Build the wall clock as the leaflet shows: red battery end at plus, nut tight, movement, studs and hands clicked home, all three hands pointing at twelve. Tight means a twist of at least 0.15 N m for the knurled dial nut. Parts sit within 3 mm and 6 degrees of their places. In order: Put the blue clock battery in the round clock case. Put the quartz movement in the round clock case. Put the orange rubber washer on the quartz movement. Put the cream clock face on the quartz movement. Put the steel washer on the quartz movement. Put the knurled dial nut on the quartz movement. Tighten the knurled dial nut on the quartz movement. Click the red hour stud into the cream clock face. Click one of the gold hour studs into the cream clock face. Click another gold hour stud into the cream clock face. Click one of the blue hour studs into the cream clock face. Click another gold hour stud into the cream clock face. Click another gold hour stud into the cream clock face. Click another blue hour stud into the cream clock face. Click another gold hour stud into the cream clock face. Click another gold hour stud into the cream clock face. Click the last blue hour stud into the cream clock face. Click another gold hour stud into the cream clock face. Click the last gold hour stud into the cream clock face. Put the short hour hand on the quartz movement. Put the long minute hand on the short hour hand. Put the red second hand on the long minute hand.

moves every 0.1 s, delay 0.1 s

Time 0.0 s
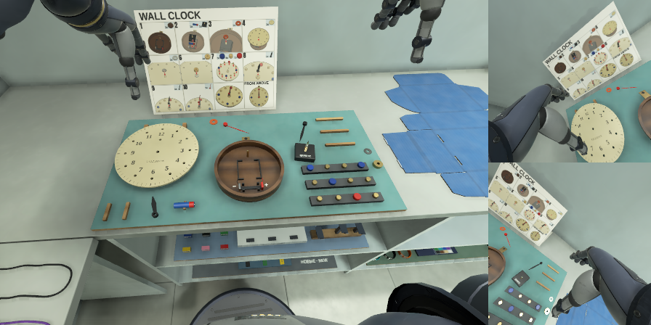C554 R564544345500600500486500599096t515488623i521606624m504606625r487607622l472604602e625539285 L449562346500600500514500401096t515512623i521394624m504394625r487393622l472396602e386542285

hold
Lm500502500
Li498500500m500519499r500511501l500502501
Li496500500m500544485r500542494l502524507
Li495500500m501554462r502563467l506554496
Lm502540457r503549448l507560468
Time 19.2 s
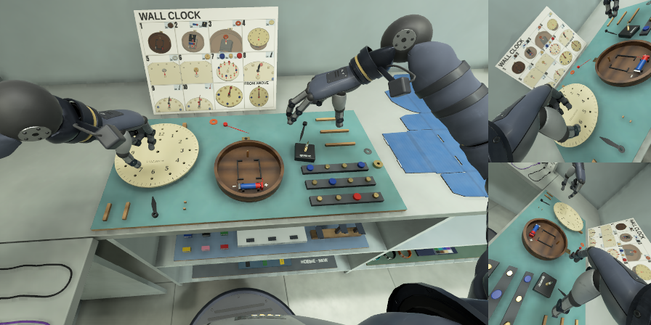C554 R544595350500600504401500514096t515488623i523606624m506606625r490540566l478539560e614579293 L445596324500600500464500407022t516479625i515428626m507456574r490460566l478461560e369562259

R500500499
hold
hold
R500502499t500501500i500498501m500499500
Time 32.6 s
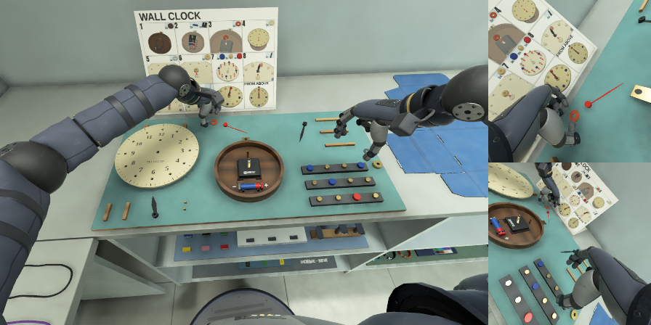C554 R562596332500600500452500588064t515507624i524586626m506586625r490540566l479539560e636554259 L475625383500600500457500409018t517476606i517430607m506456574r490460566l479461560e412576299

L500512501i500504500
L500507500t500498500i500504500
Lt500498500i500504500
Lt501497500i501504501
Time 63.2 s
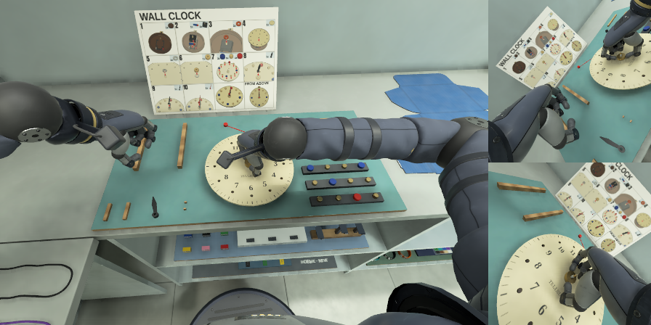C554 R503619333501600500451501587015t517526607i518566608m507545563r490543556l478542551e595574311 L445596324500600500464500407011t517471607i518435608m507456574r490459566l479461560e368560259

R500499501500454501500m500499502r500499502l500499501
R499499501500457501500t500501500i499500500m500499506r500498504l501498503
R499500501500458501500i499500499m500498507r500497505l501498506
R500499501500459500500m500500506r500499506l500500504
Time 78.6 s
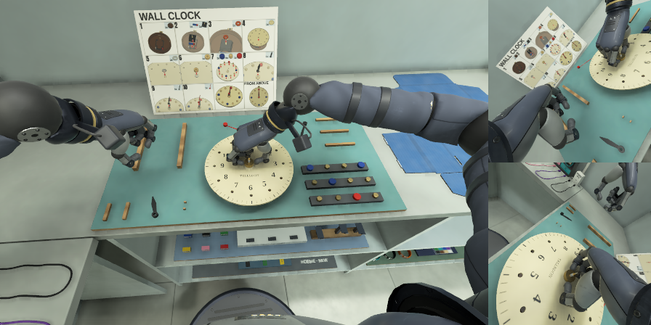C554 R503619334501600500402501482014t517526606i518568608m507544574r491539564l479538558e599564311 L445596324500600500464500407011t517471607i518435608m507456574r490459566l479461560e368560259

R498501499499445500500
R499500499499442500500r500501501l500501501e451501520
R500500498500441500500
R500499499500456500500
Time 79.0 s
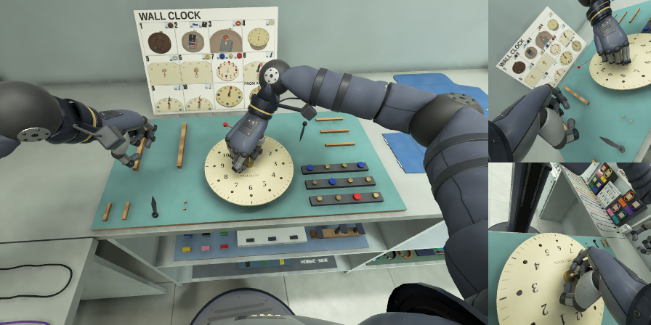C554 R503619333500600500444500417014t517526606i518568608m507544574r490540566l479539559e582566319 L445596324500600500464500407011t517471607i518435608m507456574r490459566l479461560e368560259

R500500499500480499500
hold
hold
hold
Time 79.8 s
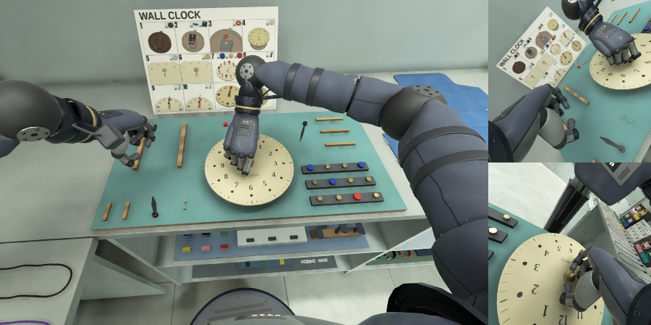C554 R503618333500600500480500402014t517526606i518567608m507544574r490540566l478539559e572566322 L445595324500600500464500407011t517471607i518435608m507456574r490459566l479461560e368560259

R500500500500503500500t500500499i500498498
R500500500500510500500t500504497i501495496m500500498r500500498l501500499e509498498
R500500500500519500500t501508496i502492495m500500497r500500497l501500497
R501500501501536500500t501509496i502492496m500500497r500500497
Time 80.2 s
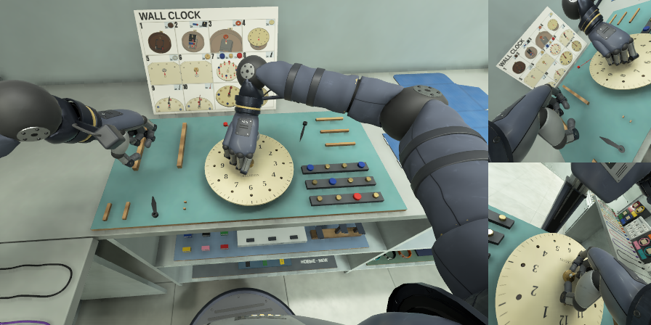C554 R502619333500600500473500404010t517528606i518563608m507544574r490540566l479539559e573566321 L445596324500600500464500407011t517471607i518435608m507456574r490459566l479461560e368560259

R501500501501551500500t501509497i501491497m500500497r500500497l501500497e545500485
R502500500500557500500m500500497r500500497
R502500500500557501500m500500497r500500497l500500498
R501500500500551501500t502509496i502491496m500500497r500500497l500500498e536485483
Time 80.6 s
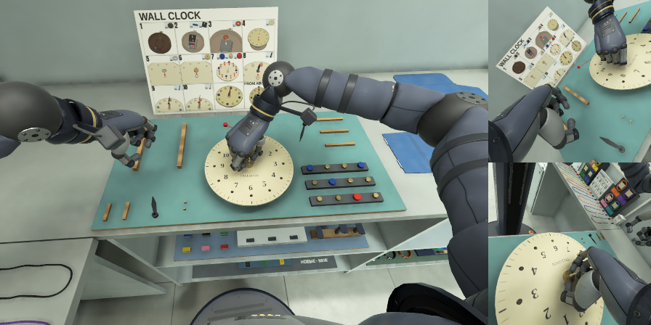C554 R502619334501600501426501433009t517529606i518563608m507544570r490540562l479539556e590566316 L445596324500600500464500407011t517471607i518435608m507456574r490459566l479461560e368560259

R501500500500544501500
R500500499500540500500m500500497r500501497l500501498
R500500498500538500500e512498492
R500500498500537500500m500500497e508516492
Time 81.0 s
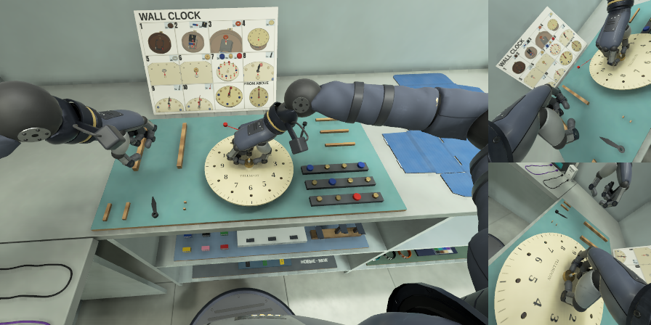C554 R503619334501600500400501506009t517530607i518563608m507544566r490540559l479540553e601560310 L445596324500600500464500407011t517471607i518435608m507456574r490459566l479461560e368560259

R499500498500538500500m500501498r500501499l500501499e502531493
R499501498501542500500
R499501498501545500500
R499501498500549499500r499501499l500501499
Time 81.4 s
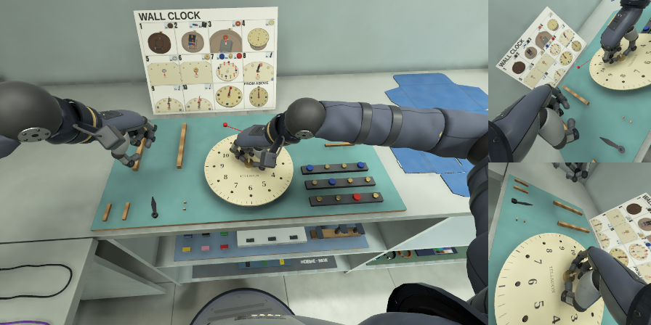C554 R503619334500600499420500560009t517530607i518563608m507545563r490541557l478541551e603569307 L445596324500600500464500407011t517471607i518435608m507456574r490459566l479461560e368560259

R499501498500554499500
R498500499501547499500
R498500499501525499500
hold
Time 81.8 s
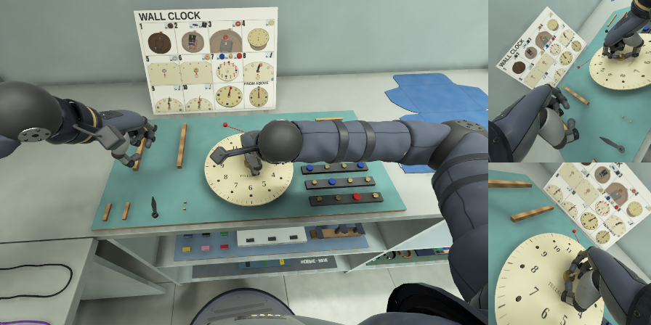C554 R504619333499600500480500598009t516530607i518563608m507545563r490542556l478542551e590577312 L445596324500600500464500407011t517471607i518435608m507456574r490459566l479461560e368560259

R498500500500501499500
hold
hold
R499500500500500500500
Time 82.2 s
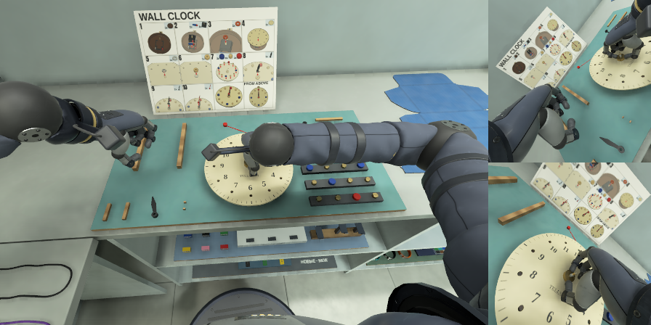C554 R504619333500600500487500599009t516530607i518563608m507545563r490542556l478542551e588577313 L445596324500600500464500407011t517471607i518435608m507456574r490459566l479461560e368560259

hold
hold
hold
R498500500500499499500t502506497i500494497
R498500500500497499500t500501499i500498499
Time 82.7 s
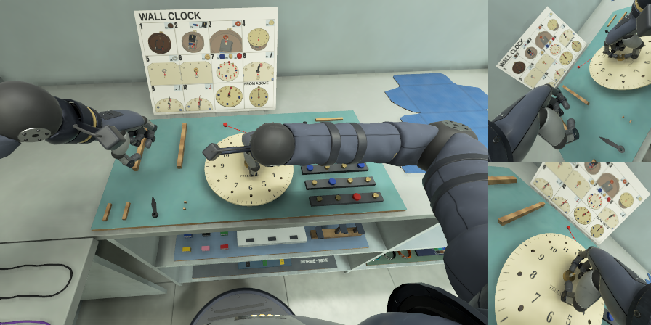C554 R504619333499600500487500599009t516530607i518563608m507545563r490542556l478542551e589578313 L445596324500600500464500407011t517471607i518435608m507456574r490459566l479461560e368560259

R498500501500490499500t500499500i500501500
R498500501500480500500t500497500i501502500
R498500501500464500500t500496500i500503500
R499500501500451499500e533480487
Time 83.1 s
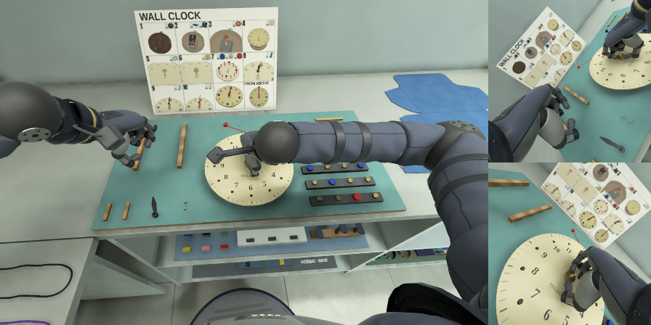C554 R504619333500600500472500596012t516528607i518565608m507545563r490542556l478542551e592576312 L445596324500600500464500407011t517471607i518435608m507456574r490459566l479461560e368560259

R500500502500450500500e528474490
R500499502500455501500t500501500i500501500m500499503r500499502l500499501
R500499501500457501500m500499507r501497503l501497503
R499500501500458501500t501501500m500498507r500499506l500499504
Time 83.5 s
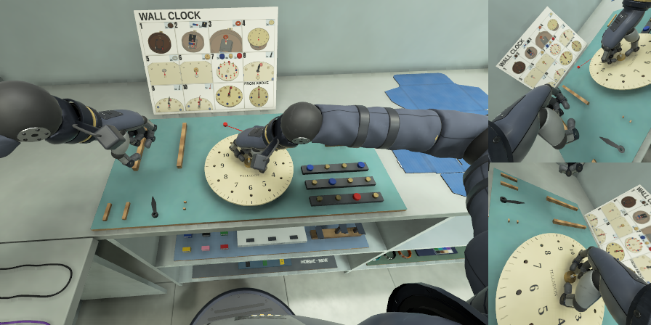C554 R503619334501600500417501556015t516525607i518567608m507545564r490542556l478542551e602568308 L445596324500600500464500407011t517471607i518435608m507456574r490459566l479461560e368560259

R499500501500459501500m500500506r500500504l501499503
R499499501500459500500r500500503
R499499500500456500500r500500502l500500502e479502513
R499500499500453500500m500500501r500500502l500500503
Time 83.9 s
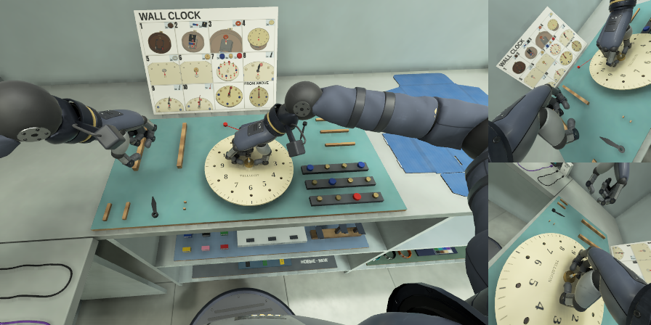C554 R503619334501600500400501498014t517526607i518568608m507544572r490540562l478540555e601566310 L445595324500600500464500407011t517471607i518435608m507456574r490459566l479461560e368560259

R499500499500449500500m500500502r500500502e466502518
R499501499499445500500r500500502
R498500499500442500500r500500502l501500501
R499500498500442500500e450496517
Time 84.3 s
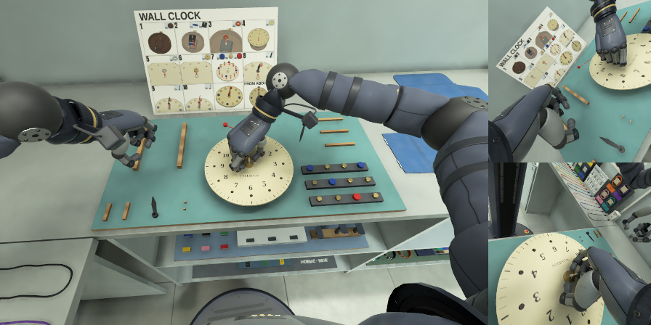C554 R503619334500600500429500430014t517526607i518568608m507544574r490540564l478540558e586567317 L445596324500600500464500407011t517471607i518435608m507456574r490459566l479461560e368560259

R500499499500458499500r500500501l500500501
R500500500500481499500
Rl500499501
hold
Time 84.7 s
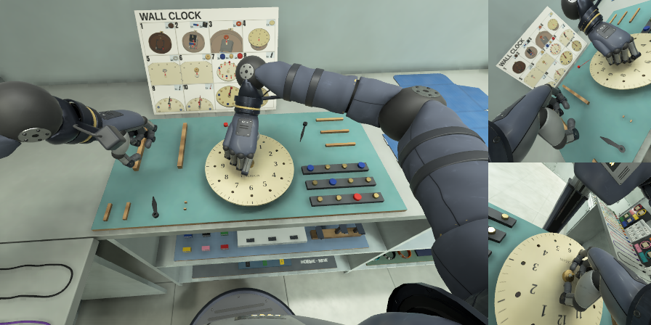C554 R502619333499600500480500402014t517526607i518568608m507544574r490540566l478540559e572566322 L445596324500600500464500407011t517471607i518435608m507456574r490459566l479461560e369560259

R501500500
hold
Rt500505500i500494500
R500500500500501499500
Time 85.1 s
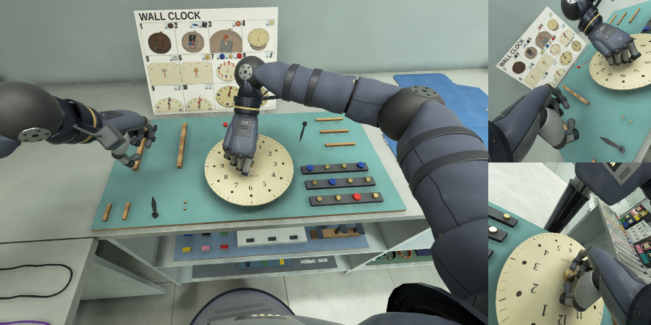C554 R502619333500600500481500402014t517526607i518568608m507544574r490540566l478539560e572566322 L445596324500600500464500407011t517471607i518435608m507456574r490459566l479461560e368560259

Ri500494500
R501500500500502500500t500501499i500497498
R501500500500504500500t501504497i501494496m500500497r500500498l501501498
R501501500500511500500t501508496i502491495r500500497
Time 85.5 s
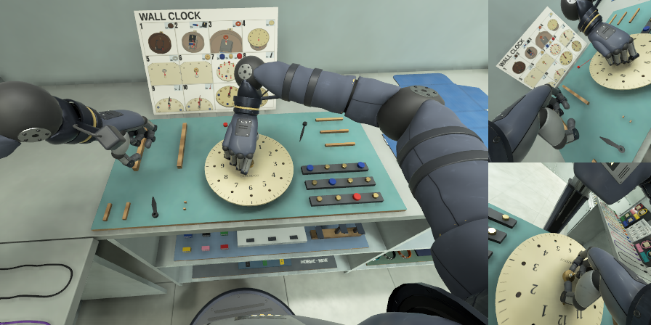C554 R502619333500600500479500402010t517529607i517564609m507544574r490540566l478539560e572566322 L445596324500600500464500407011t517471607i518435608m507456574r490459566l479461560e368560259

R500500501501522500500m500500497r500500497l501500497
R501500501501539500500t502510497i502490496m500500497r500500497l500500497
R501500501500553501500t501510496m500500497r500500497e547499484
R502500501500558501500m500500497r500500497l500500498
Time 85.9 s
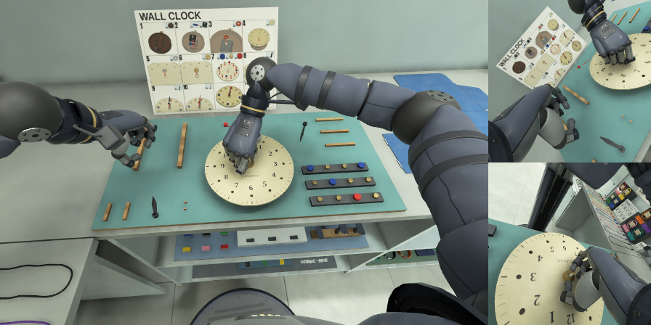C554 R502619334501600501447501415010t517529606i518564608m507544570r490540562l479539556e580567319 L445596324500600500464500407011t517471607i518435608m507456574r490459566l479461560e368560259

R502500500500557501500m500500497r500500497l501501498
R501500500500551501500
R501500499500545501500m500500497r500501497l500501498
R501500499500542501500
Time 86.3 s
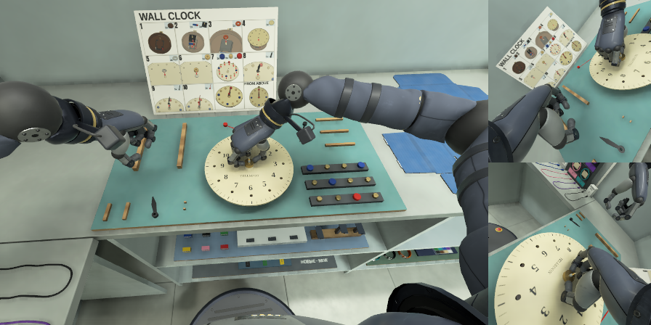C554 R503619334501600500402501481009t517529607i518564608m507544566r490540559l479540553e598565311 L445596324500600500464500407011t517471607i518435608m507456574r490459566l479461560e368560259

R500500498500540500500e512505491
R500500498500539500500t502509496m500501498r500501499l500501499e506515493
R500501498500541500500
R500501498501544500500
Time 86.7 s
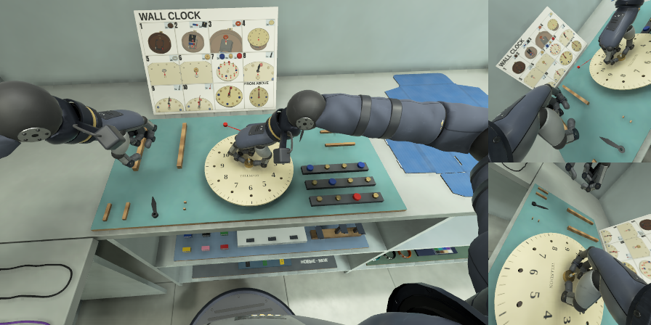C554 R503619334500600499408501540009t516529607i518564608m507544564r490541557l478541552e604566307 L445596324500600500464500407011t517471607i518435608m507456574r490459566l479461560e368560259

R499501498501546500500r499501499
R499501498500551499500
R499500498500554499500
R498500499501537499500e467512514
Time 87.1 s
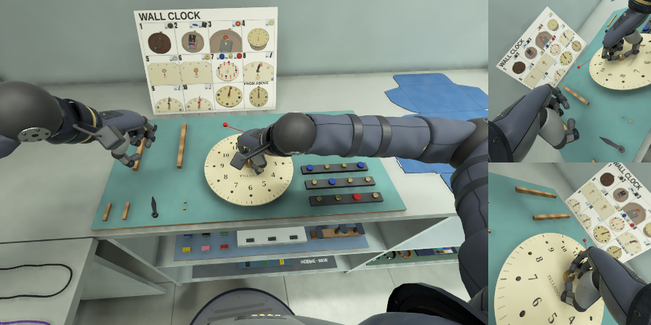C554 R504619334500600499455501589010t516529607i518564608m507545563r490542556l478542551e596573310 L445596324500600500464500407011t517471607i518435608m507456574r490459566l479461560e368560259

R498500499501515499500
R498500500
hold
R500500500500500500500
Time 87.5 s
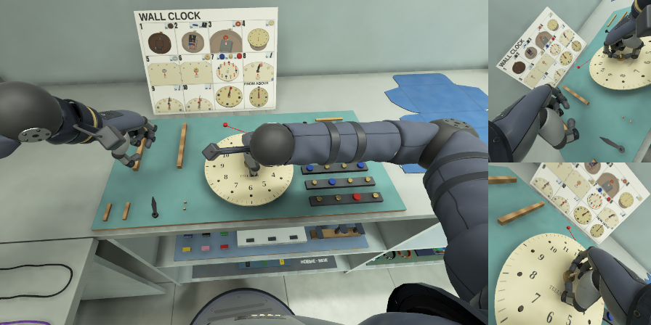C554 R504619333500600500487500599010t516529607i518564608m507545563r490542556l478542551e588577313 L445596324500600500464500407011t517471607i518435608m507456574r490459566l479461560e368560259

hold
hold
hold
R498500500500499499500t502509496i501491496r500501500
R497500500500497499500t501504498i500496498
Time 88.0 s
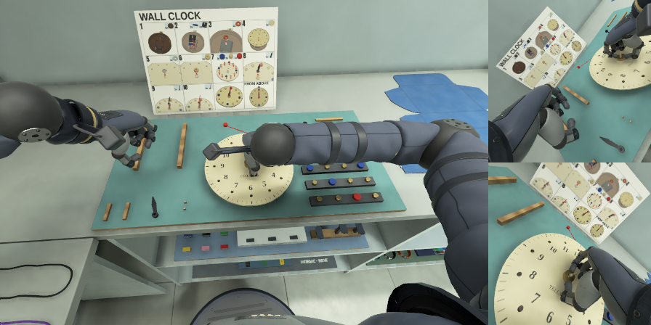C554 R504619333499600500487500599010t517529607i518564608m507545563r490542556l478542551e589577313 L445596324500600500464500407011t517471607i518435608m507456574r490459566l479461560e368560259

R497500500500489500500t500499500i501500500r500499500
R498500501500479500500t500498500i500502500r500499500
R499500501500464499500t500496500i500503500
R499500501500452500500t500497500e531479487
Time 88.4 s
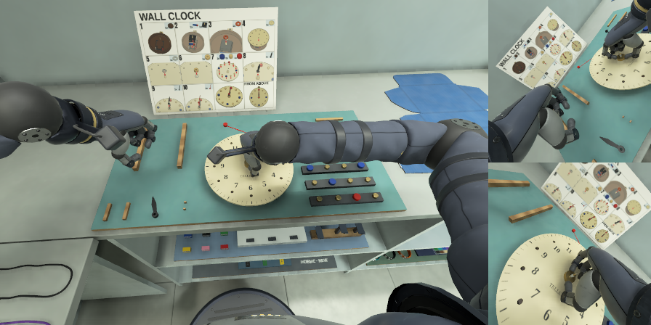C554 R504619333500600499476500597011t516529607i518564608m507545563r490542556l478542551e592575312 L445596324500600500464500407011t517471607i518435608m507456574r490459566l479461560e368560259

R500500501500451501500i500502500
R500499501500455501500t500501500i500502500m500499503r500499502l500499501e518479493
R500499501500457501500t500501500m500499505l500500502
R499500501500459501500m500499505r500498503l500500503
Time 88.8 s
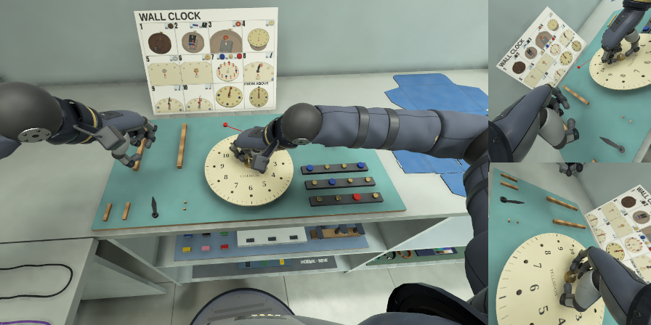C554 R503619334501600500417501555015t516525607i518567608m507545563r490541557l478541552e602567308 L445596324500600500464500407011t517471607i518435608m507456574r490459566l479461560e368560259

R499500501500459501500m500500506r500500505l500499503
R499500500500458500500t501500500i500499500m500500506r500500505l500499503
R499500500499456500500e482501512
R499500500499454500500r500500502l501500502
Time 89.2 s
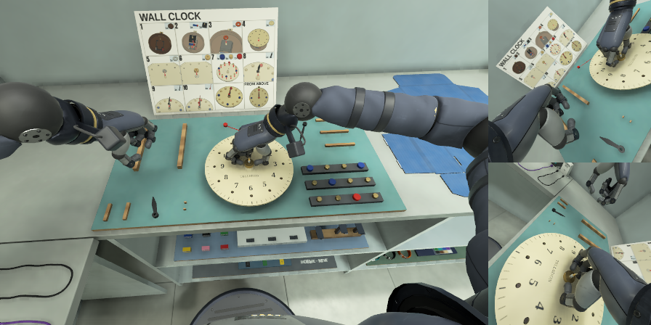C554 R503619334501600501400501497015t517526607i518568608m507544571r490540562l478540555e601565310 L445596324500600500464500407011t517471607i518435608m507456574r490459566l479461560e368560259

R499499500500450500500r500500502
R499500499500445500500r500500502
R499500498500441500500m500500501l500500501e450500520
R499500498500441500500r500500501
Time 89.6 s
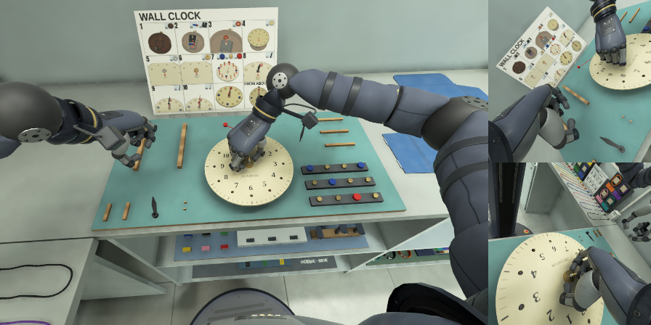C554 R503619334500600500428500430014t517526607i518567608m507544573r490540565l479540557e587567317 L445596324500600500464500407011t517471607i518435608m507456574r490459566l479461560e368560259

R499500499500458499500l500499501
R500500499500482499500
hold
R502500500l501500501
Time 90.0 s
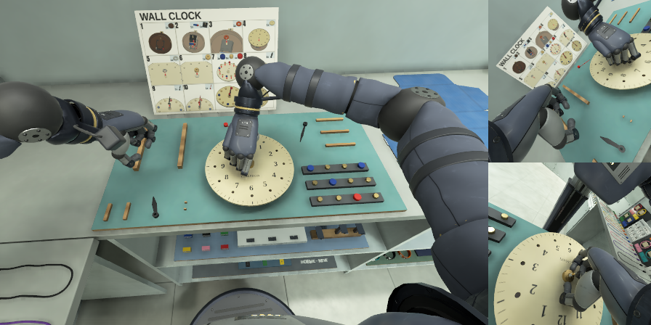C554 R502619333499600500480500402014t517526607i518567608m507544574r490540566l478540558e572566321 L445596324500600500464500407011t517471607i518435608m507456574r490459566l479461560e369560259

hold
Rl500500501
Rt500505500i500494500
hold
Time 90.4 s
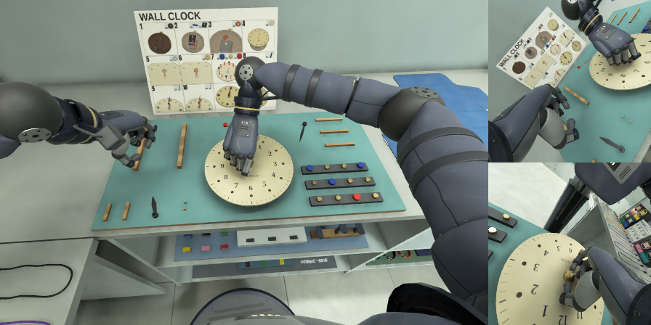C554 R502619333500600500480500402014t517526607i518567608m507544574r490540566l479540559e572566322 L445596324500600500464500407011t517471607i518435608m507456574r490459566l479461560e368560259

R501500500500501500500t500503500i500494500
Rt500501498i500498498
R500501500500504500500t500505497i501494496m500500498r500500498l501500498
R500501500500511500500t501509496i502491495m500500497r500500497e510498498
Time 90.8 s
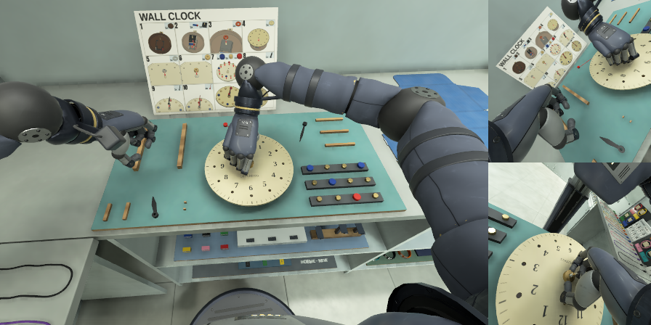C554 R502619333500600500479500402010t517528607i518563609m507544574r490540566l478539560e572566322 L445596324500600500464500407011t517471607i518435608m507456574r490459566l479461560e368560259

R500500501500522500500m500500497r500500497l501500497
R501500501500539500500t502509497i502490496m500500497r500500497
R501500501500553500500m500500497r500500497l500500498e546501484
R502500501500558500500m500500497r500500497l500500498
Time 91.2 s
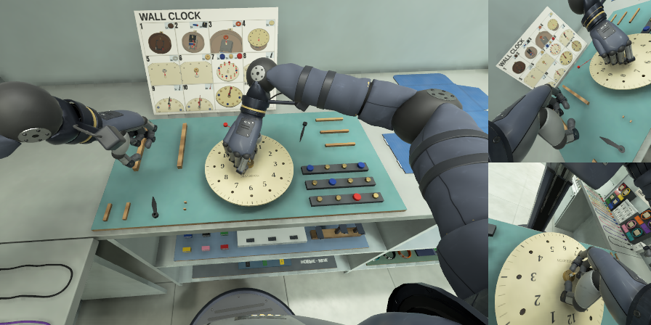C554 R502619334500600500447500415009t517529606i518563608m507544570r490540562l479540557e580567319 L445596324500600500464500407011t517471607i518435608m507456574r490459566l479461560e368560259

R502500500500557500500t501509496m500500497r500500497l500500498
R501500499500550501500e534489483
R501500499500543501500m500500497r500501497l500501498
R501500499500540500500
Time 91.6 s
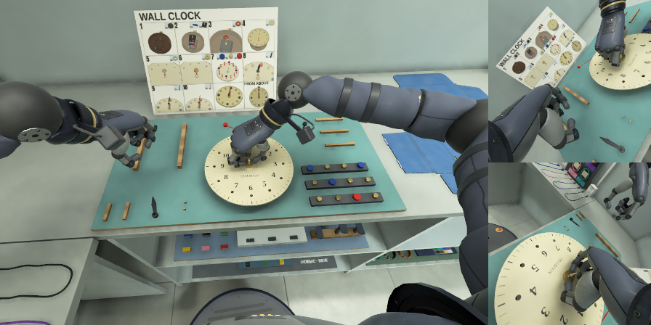C554 R503619334501600500404501472009t517529607i518563608m507544567r490540559l479540554e598564312 L445596324500600500464500407011t517471607i518435608m507456574r490459566l479461560e368560259

R500500498500540500500t502509496m500500497l500501498e513508490
R500500498501539500500e507526490
R500500498501540500500m500501498r500501499l500501499e499528494
R500501498500544500500
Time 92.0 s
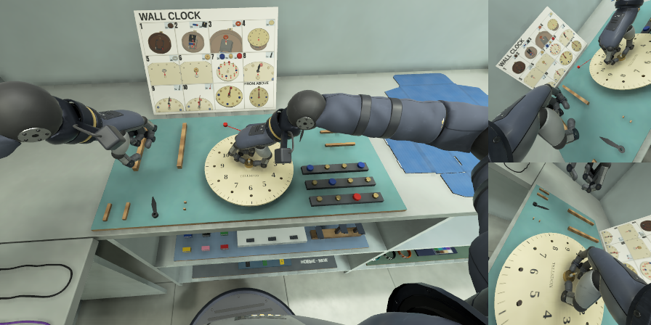C554 R503619334500600499408500538009t516530607i518563608m507544563r490541557l478541552e604567307 L445596324500600500464500407011t517471607i518435608m507456574r490459566l479461560e368560259

R499500498500547500500
R499501498500551499500r499502499
R499500498500554499500
R498500499501539499500
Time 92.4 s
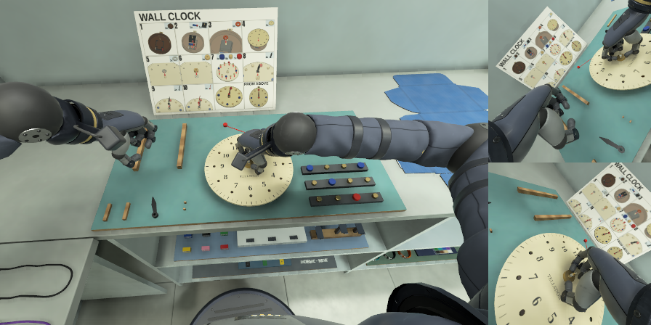C554 R504619334499600499453501588009t516530607i518563608m507545562r490542556l478542551e597575309 L445596324500600500464500407011t517471607i518435608m507456574r490459566l479461560e368560259

R498500500501517499500
hold
hold
R499500500500499499500t504508497i501491496e499496502
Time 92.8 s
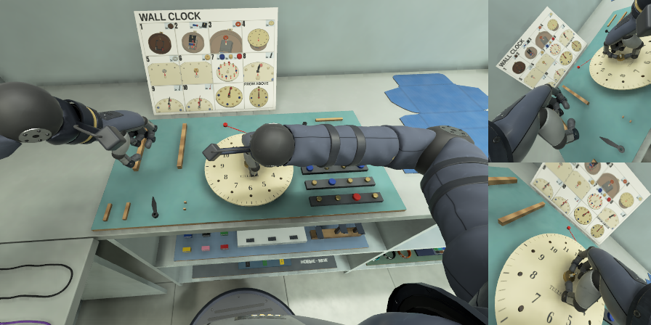C554 R504619334499600500487500599009t515530607i518563608m507545562r490543556l478542551e588580312 L445596324500600500464500407011t517471607i518435608m507456574r490459566l479461560e368560259

R498500500500497499500t501503499i500496499
R498500500500490499500t500499500i500501500
R498500501500480499500t499498500i500502500
R499501501500464499500t500496501i500503500
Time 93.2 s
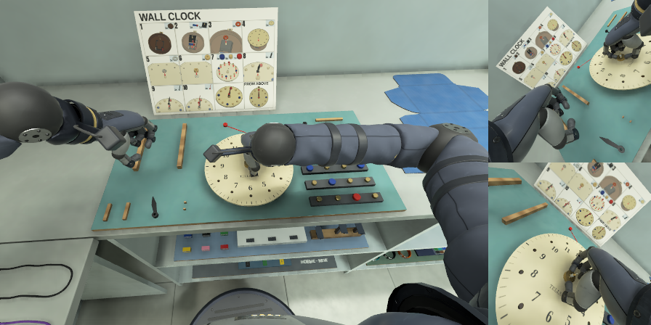C554 R504619333500600500480500598010t515529607i518564609m507545562r490543556l478542551e590578312 L445596324500600500464500407011t517471607i518435608m507456574r490459566l479461560e368560259

R499501501500451500500t500497500i500503499e534481486
R500500501500450500500e528475490
R501499502500455501500t500499499i500502500
R500499502500458501500t501501499m500499503r500498502l500499502
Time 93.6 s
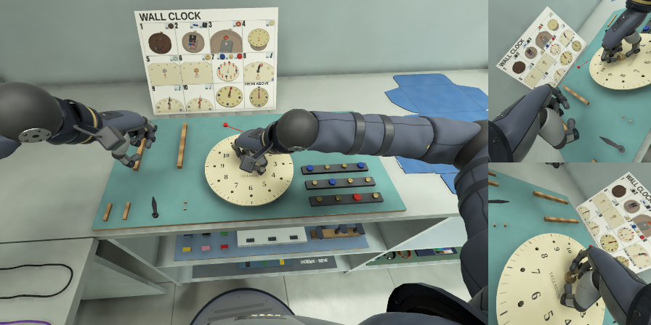C554 R503619334501600500427501568016t515525607i518567608m507545562r490543556l478542551e601571308 L445596324500600500464500407011t517471607i518435608m507456574r490459566l479461560e368560259

R499500501500459501500m500498507r500499504l501498503
R499500500499459500500t501501500i499500500m500499509r500497504l501497504
R499500500499458500500r500499505l501499504
R499500500500455500500t501500500m499500504r500499504l500500504e480501513
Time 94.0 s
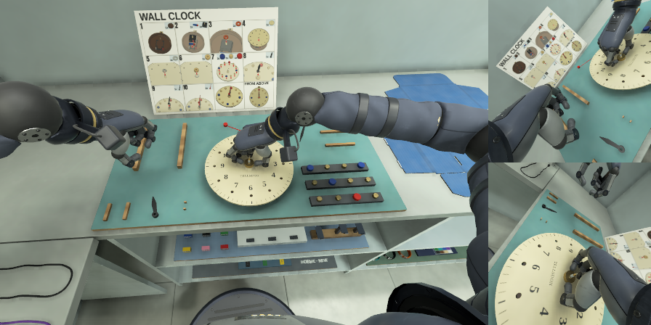C554 R503619334501600500401501513014t516526606i518568608m507543569r490541559l478540554e602566308 L445596324500600500464500407011t517471607i518435608m507456574r490459566l479461560e368560259

R498500500500452500500m499500503r500500504
R498500499500448500500m500500502
R499500498500443500500r500500502l501500501e456502520
R499500498500441500500r500500502l501500501
